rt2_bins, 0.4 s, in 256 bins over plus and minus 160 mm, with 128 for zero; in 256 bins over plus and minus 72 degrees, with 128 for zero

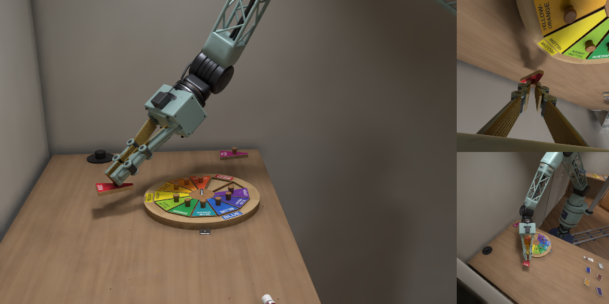R 839 538 96, 18 79 -58, -98 21 -1, 13. Base. Camera -56 1311 577, 56 -75 -35, -80 -60 0

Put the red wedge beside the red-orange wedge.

0 115 106 128 129 128 99 255 128 128 128
